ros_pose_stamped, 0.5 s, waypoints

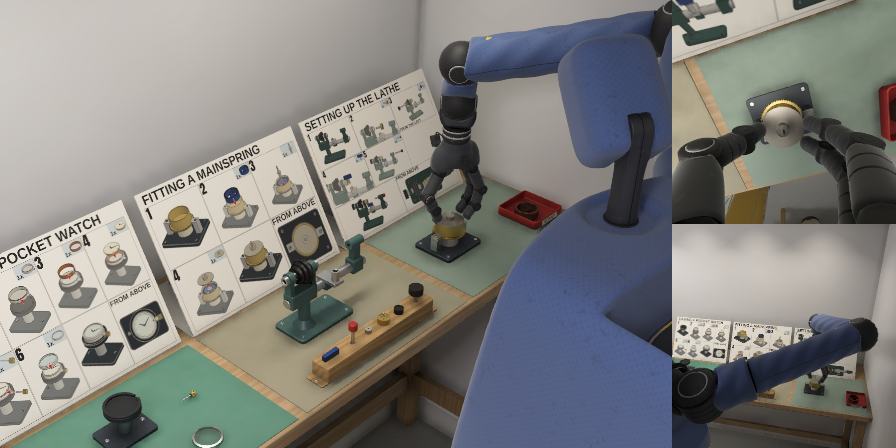R 782 -468 90, 0 0 -100, -22 -97 0, 46, tips 0 -35 176, 15 33 178, -15 33 178. Base. Camera -581 976 1269, 66 -54 -52, -63 -77 0
pose: {position: {x: 0.7822, y: -0.4683, z: 0.0900}, orientation: {x: 0.994, y: -0.112, z: 0.000, w: 0.000}}
gripper: {position: 0.0457}
thumb: {thumb_x: 0.0000, thumb_y: -0.0350, thumb_z: 0.1763}
index: {index_x: 0.0152, index_y: 0.0333, index_z: 0.1780}
middle: {middle_x: -0.0152, middle_y: 0.0332, middle_z: 0.1779}
base: {forward: 0.0000, left: 0.0000, turn_left: 0.000}

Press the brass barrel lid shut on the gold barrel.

pose: {position: {x: 0.7820, y: -0.4673, z: 0.0962}, orientation: {x: 0.994, y: -0.112, z: -0.001, w: 0.000}}
gripper: {position: 0.0466}
thumb: {thumb_x: 0.0000, thumb_y: -0.0358, thumb_z: 0.1763}
index: {index_x: 0.0152, index_y: 0.0341, index_z: 0.1780}
middle: {middle_x: -0.0152, middle_y: 0.0340, middle_z: 0.1779}
